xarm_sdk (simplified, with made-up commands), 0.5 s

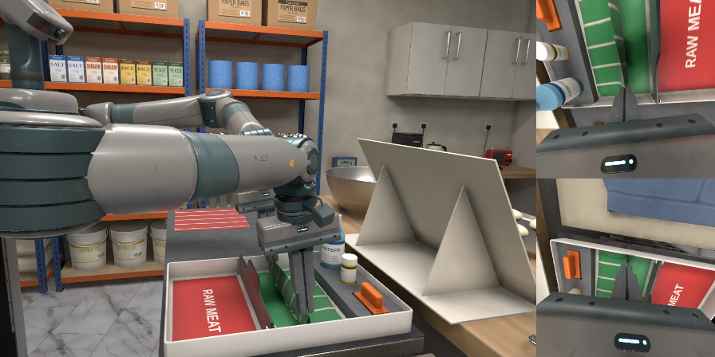R 618 -382 59, 15 6 -99, -99 -7 -15, 2. L 602 -163 58, 15 -4 -99, -99 -8 -14, 2. Base. Camera 443 -930 387, 18 97 -18, 98 -18 3
right.set_servo_cartesian([617.6, -382.4, 59.3, -171.4, 3.0, -85.8])
right.set_gripper_position(14)
left.set_servo_cartesian([601.9, -163.0, 58.2, -171.7, -2.9, -85.9])
left.set_gripper_position(14)
base.move(0.0, 0.0, 0.0)

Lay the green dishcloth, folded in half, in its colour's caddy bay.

right.set_servo_cartesian([587.3, -385.0, 23.7, -176.1, 3.1, -85.5])
right.set_gripper_position(0)
left.set_servo_cartesian([571.4, -164.8, 22.4, -175.9, -3.0, -85.7])
left.set_gripper_position(0)
